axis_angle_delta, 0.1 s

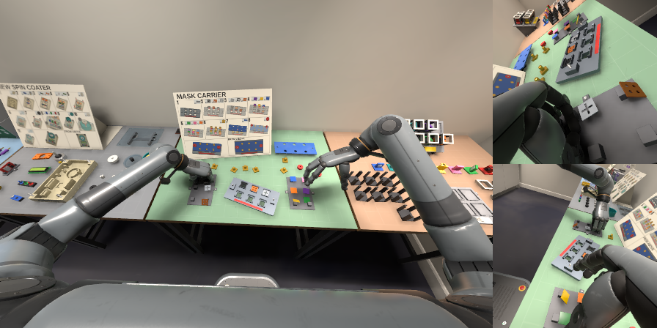R 425 -257 143, -36 5 -93, 20 98 -3, 96, tips 17 -13 122, 29 106 123, 6 107 125, -18 107 121. L 502 193 4, 0 0 -100, -20 98 0, 0, tips 17 -38 107, 24 -51 109, 6 -44 75, -13 -41 66. Base. Camera 126 2 617, 62 2 -78, 3 -100 0

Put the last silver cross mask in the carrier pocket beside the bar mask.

right position: 0.0 0.0 0.0; thumb: 0.0 0.0 0.0; ring: 0.0 0.0 0.0
left position: -0.3 -0.3 1.0; rotation: 0.00 0.01 1.00 1.0; gripper: 1.2; thumb: 0.0 1.3 0.0; index: 0.1 -1.7 0.0; middle: 0.0 0.0 -0.1; ring: 0.0 0.0 0.1
base: 0.0 0.0 0.0
